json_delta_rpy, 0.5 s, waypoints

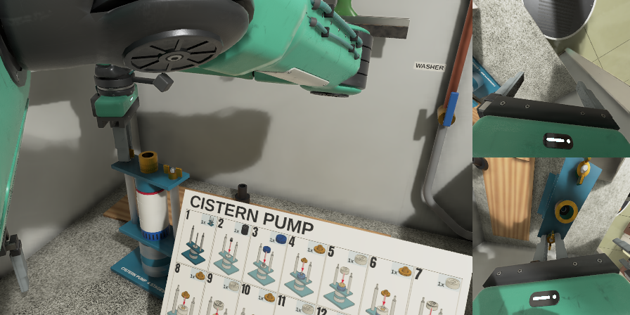R 513 -249 1057, 0 0 -100, -93 38 0, 15. L 347 3 942, 0 0 -100, 0 100 0, 110. Base. Camera -203 -198 1402, 83 -32 -46, -36 -93 0

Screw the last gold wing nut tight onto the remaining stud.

{"right": {"position": {"x": 0.3, "y": 0.1, "z": -0.5}, "rotation": {"roll": -0.2, "pitch": 0.6, "yaw": -0.5}, "grip": 0.46}, "left": {"position": {"x": -0.1, "y": -0.1, "z": 0.0}, "rotation": {"roll": -0.1, "pitch": -0.1, "yaw": 0.0}}, "base": {"forward": -0.1, "left": 0.2, "turn_left": 0.0}}
